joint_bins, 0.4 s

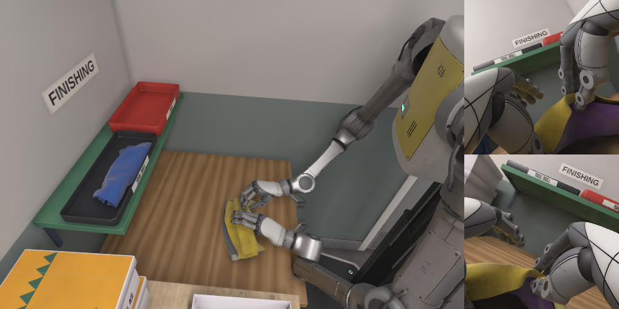R joints 10 21 -63 73 -98 -32 141, 486 37 77, 53 42 -74, 74 20 64, 2, tips 17 41 134, 24 59 136, 6 59 135, -11 54 132. L joints -2 18 -52 65 -113 -59 153, 469 98 62, 81 -13 -57, -58 -15 -80, 99, tips 9 7 134, 25 -109 135, 7 -109 135, -12 -109 131. Torso joints 939. Base. Camera 363 647 885, 22 -71 -66, -94 -33 4

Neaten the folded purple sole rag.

128 128 128 127 128 128 129 0 128 128 128 128 128 128 128 128 128 128 128 128 132 128 133 124 126 133 132 244 128 128 128 128 128 128 128 128 128 128 128 128 129 128 128 128
